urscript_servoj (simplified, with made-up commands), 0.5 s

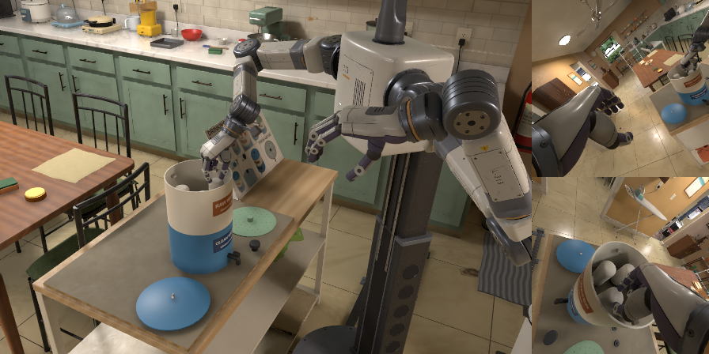R joints 72 57 -98 128 31 -64 74, 462 -170 1091, 0 0 -100, 98 20 0, 12, tips 12 29 124, 15 67 125, 7 44 71, -10 40 63, -21 39 57. L joints -2 69 52 108 114 -89 -24, 392 428 1434, 30 -28 -91, -66 63 -41, 50, tips 15 -14 125, 21 -79 125, 4 -79 125, -13 -80 121, -27 -82 110. Torso joints 923. Base. Camera 718 1021 1776, -29 -82 -49, -95 31 3
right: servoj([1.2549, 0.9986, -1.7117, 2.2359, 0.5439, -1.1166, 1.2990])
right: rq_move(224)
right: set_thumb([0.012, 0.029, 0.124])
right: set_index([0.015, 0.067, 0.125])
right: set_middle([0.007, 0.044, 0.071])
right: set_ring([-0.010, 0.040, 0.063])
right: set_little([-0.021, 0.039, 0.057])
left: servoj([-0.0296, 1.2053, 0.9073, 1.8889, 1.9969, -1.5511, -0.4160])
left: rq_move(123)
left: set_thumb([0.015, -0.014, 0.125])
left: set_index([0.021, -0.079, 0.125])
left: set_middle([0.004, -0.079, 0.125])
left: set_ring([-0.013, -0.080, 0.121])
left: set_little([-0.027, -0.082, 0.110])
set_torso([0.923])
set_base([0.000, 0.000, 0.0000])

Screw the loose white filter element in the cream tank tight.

right: servoj([1.1468, 0.6239, -1.5631, 2.0603, 0.6946, -1.9836, 2.3077])
right: rq_move(255)
right: set_thumb([0.017, 0.035, 0.123])
right: set_index([0.016, 0.060, 0.124])
right: set_middle([0.007, 0.044, 0.070])
right: set_ring([-0.010, 0.041, 0.062])
right: set_little([-0.021, 0.040, 0.056])
left: servoj([-0.0295, 1.2079, 0.9012, 1.8857, 1.9968, -1.5464, -0.4187])
left: set_ring([-0.013, -0.080, 0.122])
set_base([0.000, 0.000, -0.0003])
